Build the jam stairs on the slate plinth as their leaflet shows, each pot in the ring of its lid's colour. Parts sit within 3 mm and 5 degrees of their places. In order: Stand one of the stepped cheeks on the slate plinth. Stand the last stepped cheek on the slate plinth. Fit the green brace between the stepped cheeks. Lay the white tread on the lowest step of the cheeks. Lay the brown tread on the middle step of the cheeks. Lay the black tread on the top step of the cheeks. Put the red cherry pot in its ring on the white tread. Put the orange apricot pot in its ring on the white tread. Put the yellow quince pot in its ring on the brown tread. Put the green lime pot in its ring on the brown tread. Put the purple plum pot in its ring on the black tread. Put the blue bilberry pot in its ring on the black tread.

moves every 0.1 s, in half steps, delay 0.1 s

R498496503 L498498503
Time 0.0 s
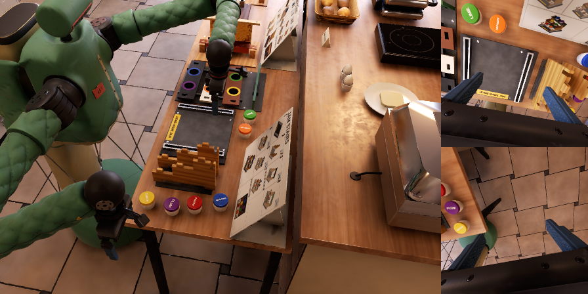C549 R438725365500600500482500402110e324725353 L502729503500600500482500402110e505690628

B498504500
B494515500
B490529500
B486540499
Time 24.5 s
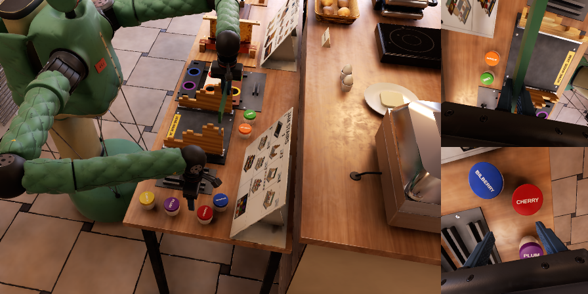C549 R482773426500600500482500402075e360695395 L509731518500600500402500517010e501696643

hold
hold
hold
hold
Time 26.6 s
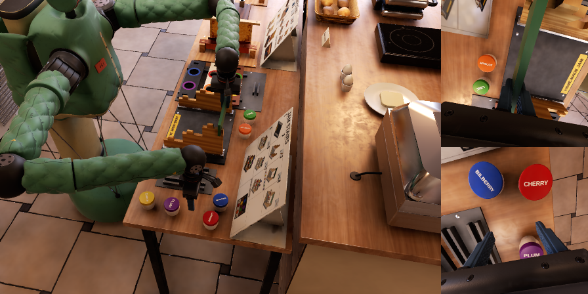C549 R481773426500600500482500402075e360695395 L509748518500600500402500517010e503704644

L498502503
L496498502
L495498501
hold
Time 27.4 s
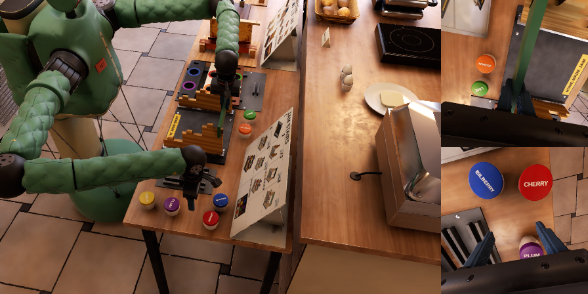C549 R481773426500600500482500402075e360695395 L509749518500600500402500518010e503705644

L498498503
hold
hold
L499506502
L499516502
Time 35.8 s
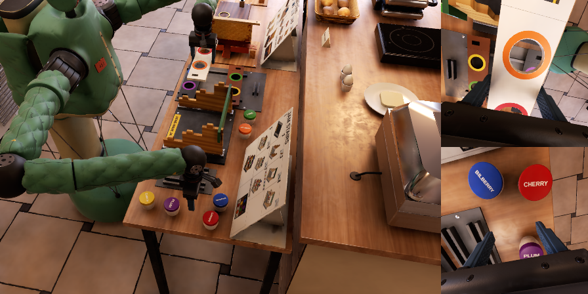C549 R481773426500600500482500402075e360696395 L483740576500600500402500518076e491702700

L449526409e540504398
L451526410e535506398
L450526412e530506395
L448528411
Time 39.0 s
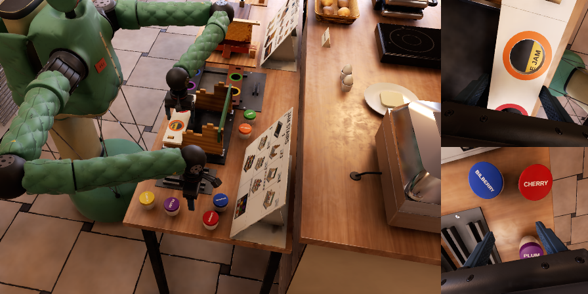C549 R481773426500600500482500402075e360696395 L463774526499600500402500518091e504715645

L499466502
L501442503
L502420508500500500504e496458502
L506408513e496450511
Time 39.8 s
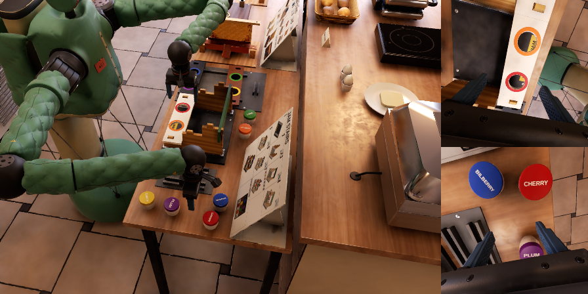C549 R481773426500600500482500402075e360696395 L469743534500600500401500517095e502699654

L539454551
L548464564
L555470572e489498573
L559480577500498500500
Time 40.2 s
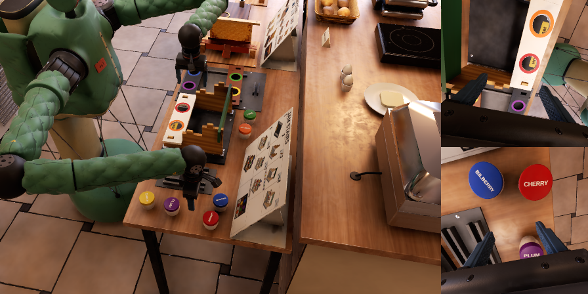C549 R481773426500600500482500402075e360696395 L480736548499600500401500517095e500697670

L561490581
L565500583
L565504583501498498500
L565510583e479520574
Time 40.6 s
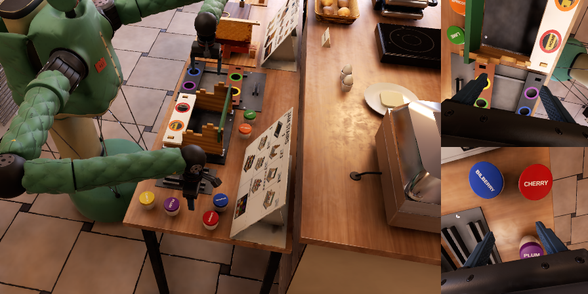C549 R481773426500600500482500402075e360696395 L493737564500600500401500515095e496701689

L563518582e478522568
L561524581500498500500e478530564
L559530577e479532559
L555540572e479530550
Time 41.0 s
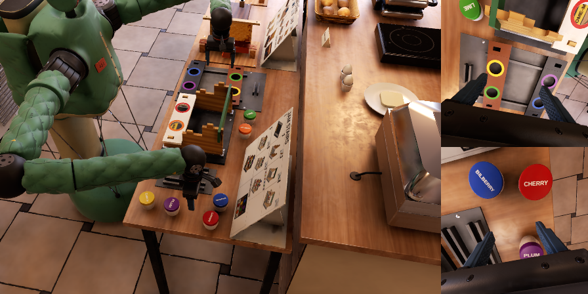C549 R481773426500600500482500402075e360696395 L507742581499600499401500514095e490706705

L550550565
L543558556501498498500
L535560547
L528570540
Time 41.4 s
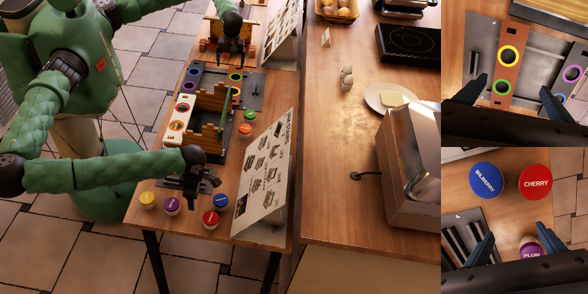C549 R481773426500600500482500402075e360696395 L517755593500600500401500514095e485713715

L523576532
L514582523e496540511
L508580514e500534504
L503558507
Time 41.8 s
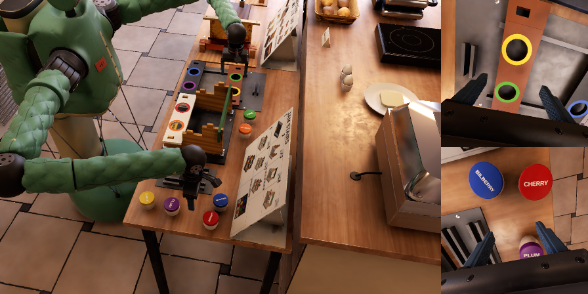C549 R481773426500600500482500402075e360696395 L521775598500600500401500514095e483721719

L500538504
L499512502
hold
hold
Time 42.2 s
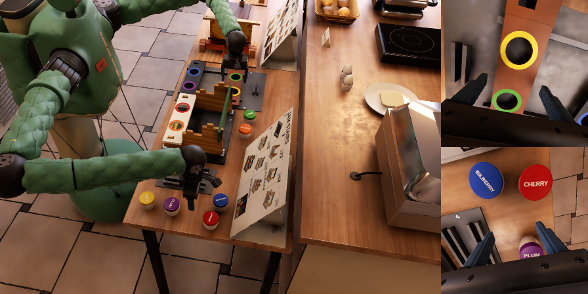C549 R481773426500600500482500402075e360696395 L521778598500600500401500514095e483724719

hold
L499506502
L499516502500498500500
L498528503
L498536503
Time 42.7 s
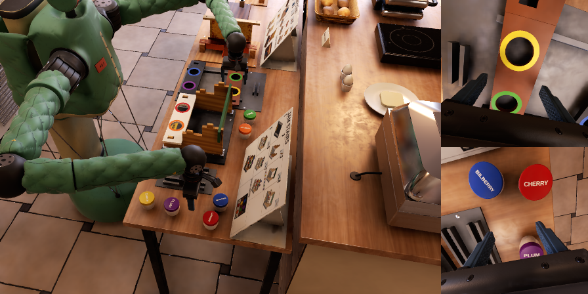C549 R481773426500600500482500402075e360696395 L521782598500600500401500513095e483726719

L499530502
L499520502498500499471
hold
L497500501
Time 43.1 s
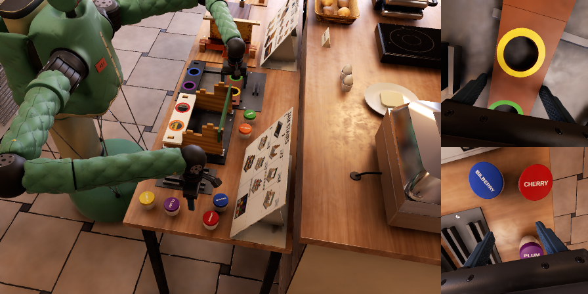C549 R481773426500600500482500402075e360696395 L521787599500600500401500513095e483728719

hold
hold
hold
hold
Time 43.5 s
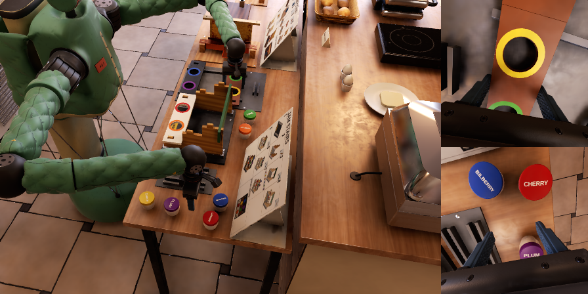C549 R481773426500600500482500402075e360696395 L521787598500600500401500513076e483729719

hold
L498494503
L498484503500498500500
L499466502500492500500
L499440502500478500500e506472494
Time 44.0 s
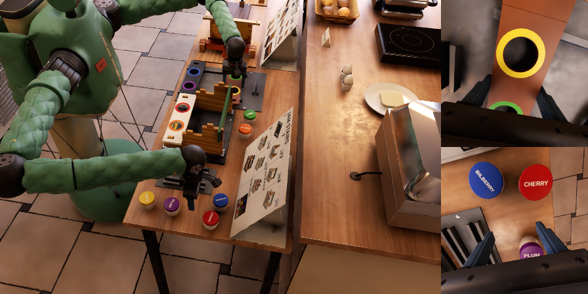C549 R481773426500600500482500402075e360696395 L521782598500600500400500507076e483727719

Re517492503 L499416502500464500500
L497398501500450500500
L497392501500442500500
L498400503499438502500
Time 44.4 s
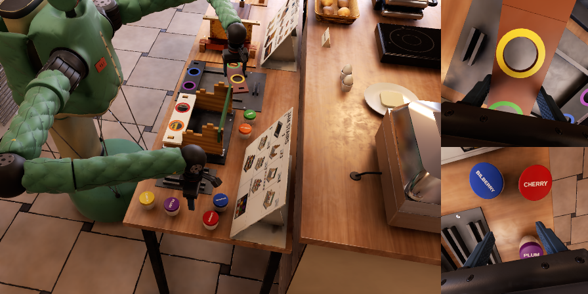C549 R481773426500600500482500402075e360696395 L521764598500600500403500474076e483717719

L501396503499436502500
L499404502500436500500
L495414497500438500500
L485426482500440500500e511460474
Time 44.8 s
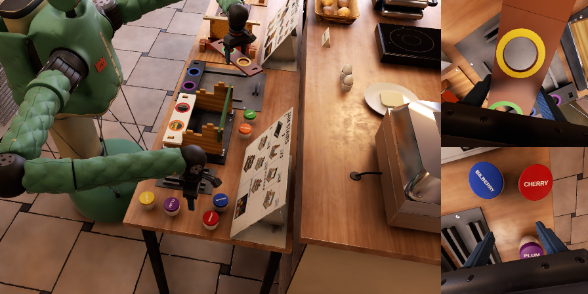C549 R481773426500600500482500402075e360696395 L521743598500600500427500432076e483708717

L477440465500440500500e516458461
L465458449500440500500
L460472439500438500500
L456484434500434500500
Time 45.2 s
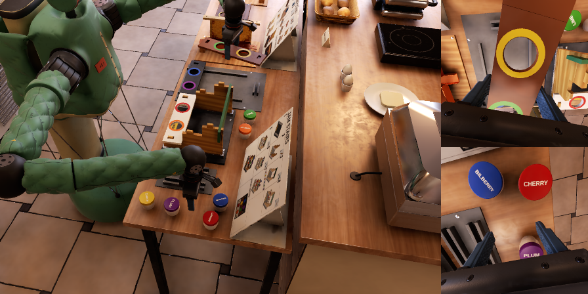C549 R481773426500600500482500402075e360697395 L513733585500600501472501404076e487699708

L456494434498434499500
L454498433498436499500e524480440
L453502435500436500500e523478437
L454502433500434500500e523480434
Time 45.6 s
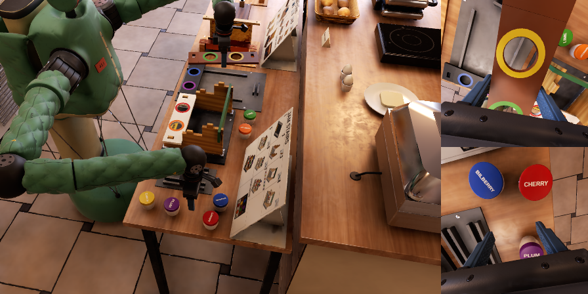C549 R481773426500600500482500402075e360696395 L505734572500600501516501401076e491694696

L455502431497436501500e519480432
L451504429497434501500
L453504430500436500500
L451502426500436500500
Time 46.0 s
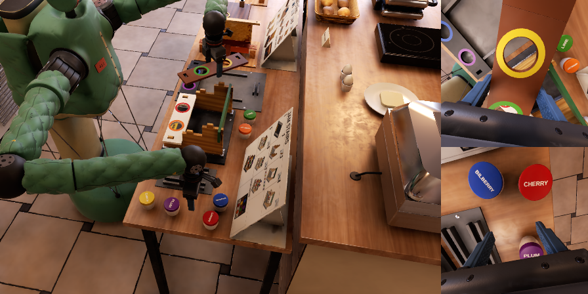C549 R481773426500600500482500402075e360696395 L493735553500600501567501425076e495688681

L448504423498436499500
L448508420498438499500
L449510418500440500500e510480406
L463510441500458500500e505486429
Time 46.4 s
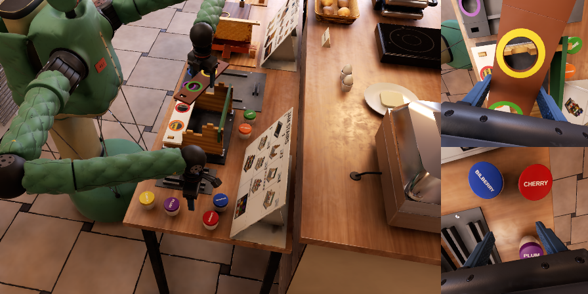C549 R481773426500600500482500402075e360696395 L484738537500600501591501459076e497682662

L480508467498480499500e497476459
L489508484497488501500e475426471
L489506487500488500500e454380463
L490504482500488500500e444372453
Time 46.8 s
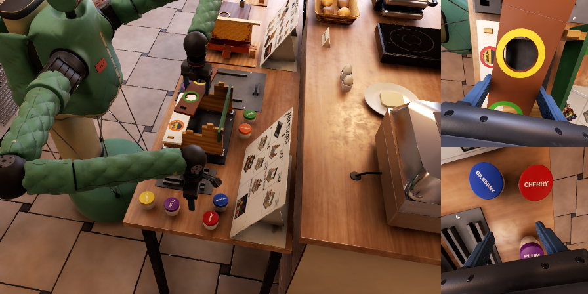C549 R482773427500600500482499402075e360696395 L480741531500600501596501471076e491665655

L491504480498488499500e445390448
L494508483498488499500e449414444
L500530477500490500500e458436430
L505548473500490500500e470462422
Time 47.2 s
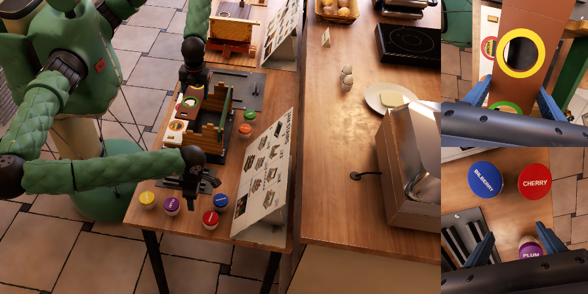C549 R481773426500600500482500402075e360696395 L479745526499600501598501480076e479643644

L509544482e491492441
L509528493
L506512501
hold
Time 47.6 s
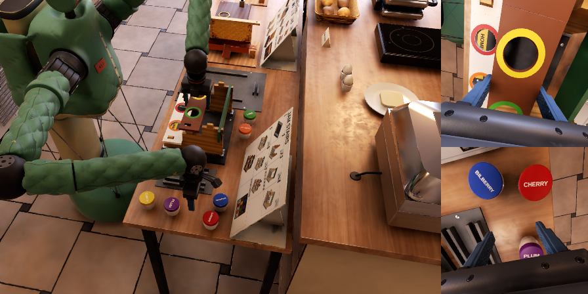C549 R482773426500600500482500402075e361696395 L481752523500600501598501482076e477642638

hold
hold
hold
hold
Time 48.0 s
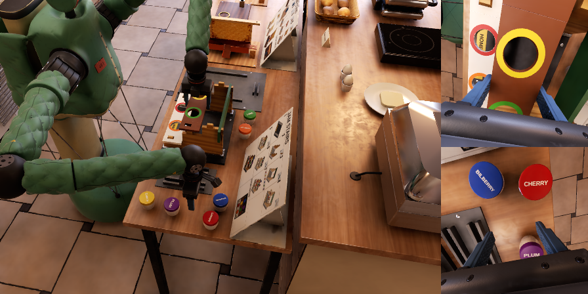C549 R481773426500600500482500402075e360696395 L481752523500600501598500482076e477642638

L501510503
L503522502500498500500
L503520502
L500510500e508512484
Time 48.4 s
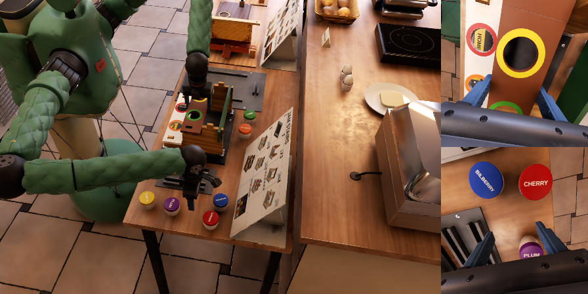C549 R482773426500600500482500402075e360696395 L482757523499600501599501483076e479644636

L497506501e503508483
L496508502e505510484
L498510503e508512484
L498512503e508512484
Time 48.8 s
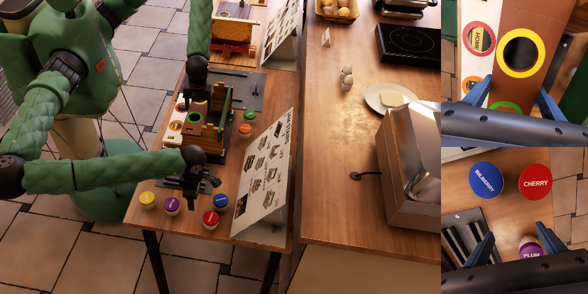C549 R481773426500600500482500402075e360696395 L482759523500600501599500483076e478643635

L499512502e508514484
L499508502e508512486
L499502502e507512488
L498502503500500500515e506512490
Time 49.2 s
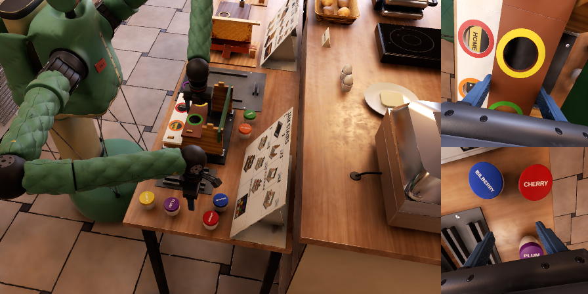C549 R481773426500600500482500402075e360696395 L482761523499600500599501483076e478644634

L498500503500500500500e507512488
Le507510488
hold
L499496502
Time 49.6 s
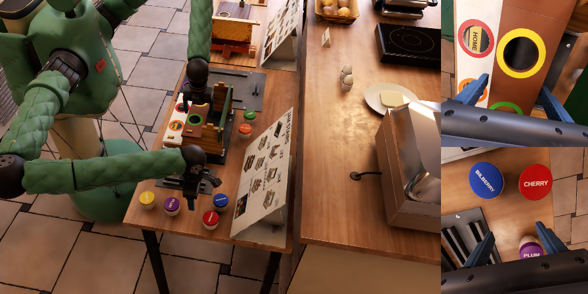C549 R481773426500600500482500402075e360696395 L482762523499600500599501483091e478644634

L498484503
L498468503500502500500
L497450510500512500500
L495440520498524499504
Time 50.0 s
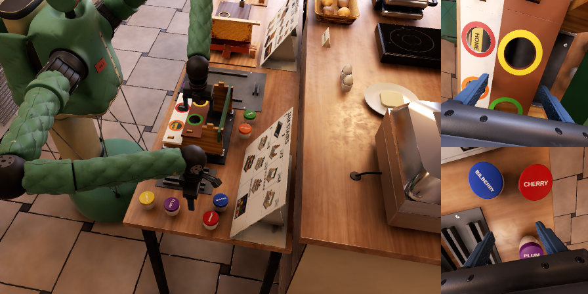C549 R481773426500600500482500402075e360696395 L482755524499600501598501479091e477642637

L493448543500542500500e507506551
L491464562500554500500e513516564
L489482573500560500500e518526571
L489490573500564500500e520532572
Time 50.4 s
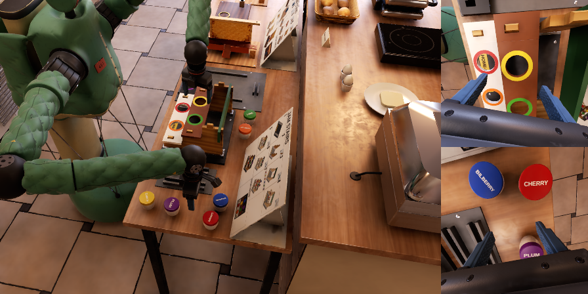C549 R481773426500600500482500402075e360696395 L480747536500600500583500444095e478643653

L490498568499562502500e519538565
L491500567500564500500e518540564
L490500564500564500500e515540560
L488500563502564501500e515540558
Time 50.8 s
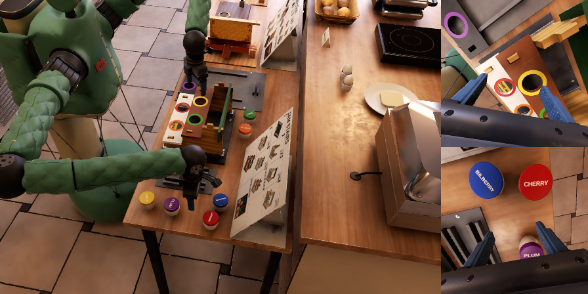C549 R481773426500600500482500402075e360696395 L479748550500600500547500412095e481650670

L491500562500566500500e512540558
L492502560500564500500
L491504558500562500500
L488504558500566500500
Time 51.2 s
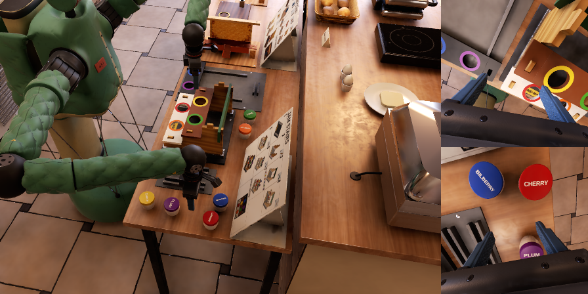C549 R481773426500600500482500402075e360696395 L477749563500600499499499400095e481658685

L490506559500566500500e500538551
L490508559500566500500
L491506558501564498500
L491508558501562498500
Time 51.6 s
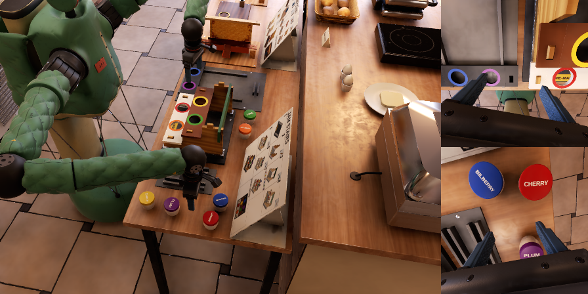C549 R481773426500600500482500402075e360696395 L475750575500600499451500413095e480665699

L490514559502564501500e493538554
L490516559502564501500e491538550
L490518559500564500500e489542554
L491522562500566500500e485544556
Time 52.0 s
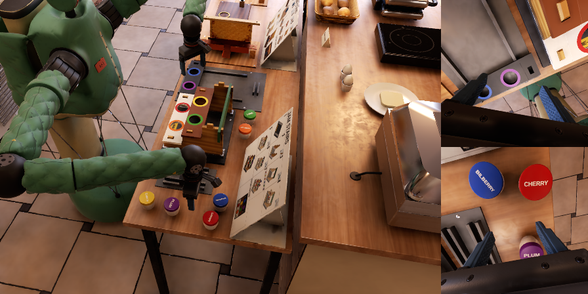C549 R481773426500600500482500402075e360696395 L473754588500600500415500447095e477674712

L491528562500566500500e483546555
L491536562500564500500e483550553
L491546558500560500500e485552549
L493554551501556498500e488550539
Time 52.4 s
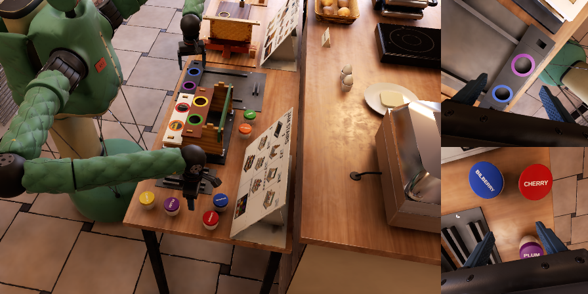C549 R481773426500600500482500402075e360696395 L472765603500600500400500499095e472684726

L492560537501544498500e497546524
L495562525500530500500e503542514
L496550514500514500500
L498532508
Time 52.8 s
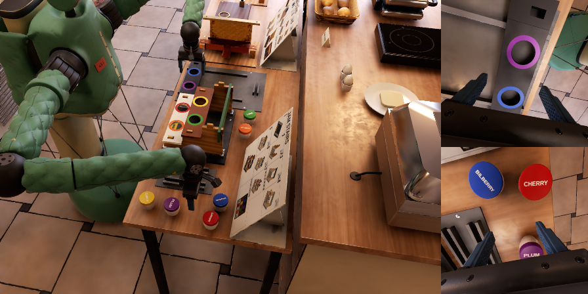C549 R481773426500600500482500402075e360696395 L471776607500600500402500518095e471693730

L498516503
hold
L499498502500500500500
hold
hold
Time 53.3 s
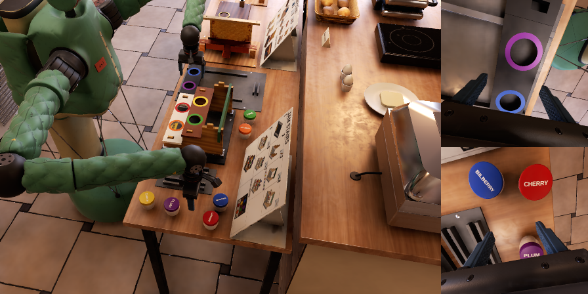C549 R481773426500600500482500402075e360696395 L471778608500600500402500518095e471694730

L499504502
L501514503
L501528503
L499536502
L497530501
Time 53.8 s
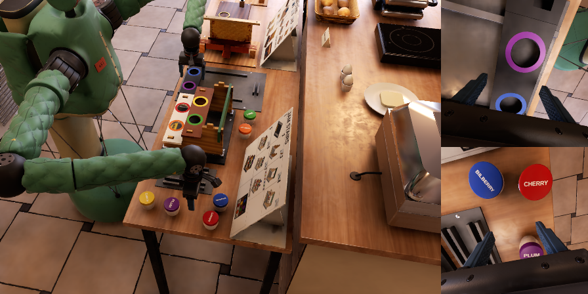C549 R481773426500600500482500402075e360696395 L471784608500600500402500518095e473697730

L496520502
L498508503e505500491
Le504498493
hold
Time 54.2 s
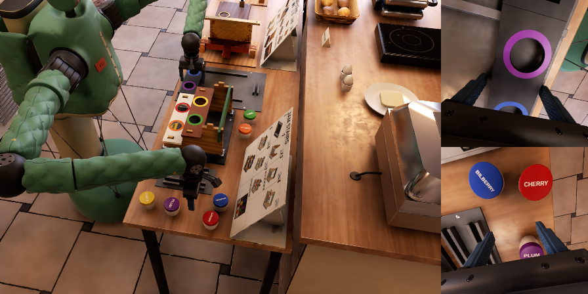C549 R481773426500600500482500402075e360696395 L471787608500600500402500518095e473698729

L499498502500500500471
hold
hold
hold
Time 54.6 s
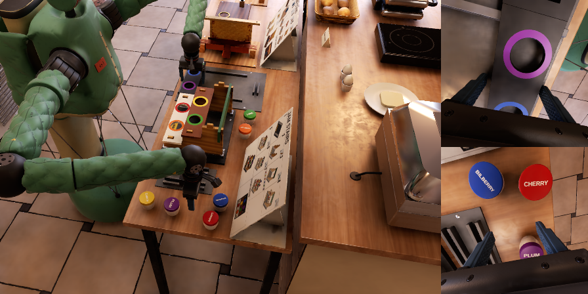C549 R481773426500600500482500402075e360696395 L471787608500600500402500517076e473698729

hold
hold
R499496502 L499494502
R507492492500498500500 L499484502
R518488481500494500500 L499468502
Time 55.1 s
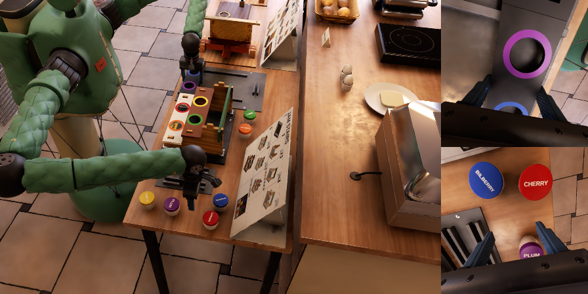C549 R482773426500600500483500402075e361696395 L471787608500600500402500518076e473698729

R533482464500484500500 L499440502
R547480449500476500500 L497418501e486460503
R552486445501476498500 L497404501e483452506
R546496450501480498500 L499398502e482454503
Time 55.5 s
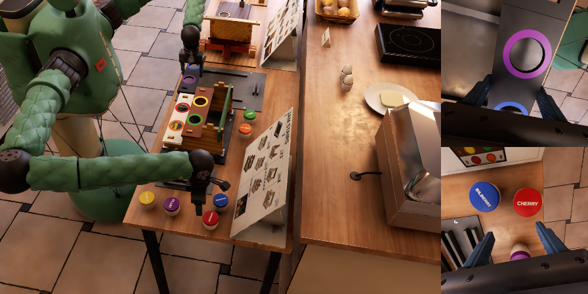C549 R492770415500600501498501400075e368692397 L471770608500600500402500518076e469689731

R527508470498490499500 L502406492e492460493
R511516490498496499500 L506418478e505462475
R501512498 L514430457e523462453
L522438436e535460433
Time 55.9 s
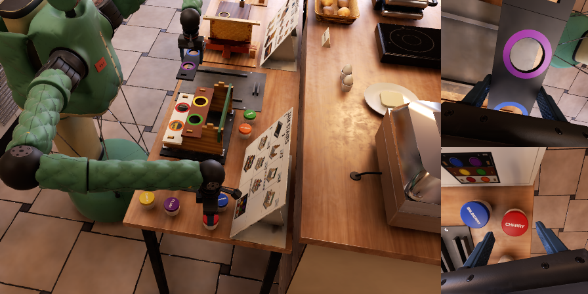C549 R496772411500600500503500400075e372692398 L472753604500600500402500517076e469680727

L528450421e545464417
L531458413e547470409
L531464409e548474403
L530470411e544478403
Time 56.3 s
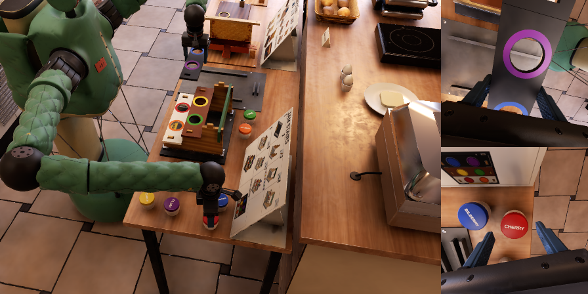C549 R496773411500600500503500400075e372692398 L479743585499600501402499518076e478672708

L532472407e541482401
L531472409e536486400
L532470407e534488399
L532470407e531492402
